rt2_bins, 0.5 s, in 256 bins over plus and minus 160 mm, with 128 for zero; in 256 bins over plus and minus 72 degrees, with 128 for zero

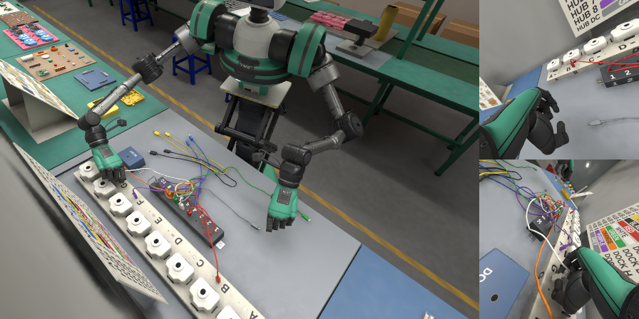R 642 -234 40, 25 6 -97, 28 95 13, 2, tips 17 34 106, 19 57 109, 6 45 63, -10 43 56, -22 41 51. L 567 317 99, 0 0 -100, -99 -15 0, 9, tips 18 -30 106, 18 -64 108, 6 -43 74, -10 -40 66, -22 -39 60. Base. Camera 970 359 796, -62 -25 -74, -44 90 6

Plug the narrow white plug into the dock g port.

0 128 128 124 128 128 128 255 128 127 128 128 128 128 128 128 128 128 128 128 128 128 128 128 126 125 128 128 126 230 128 128 128 128 128 128 128 128 128 128 128 128 128 128 128 128 128 128
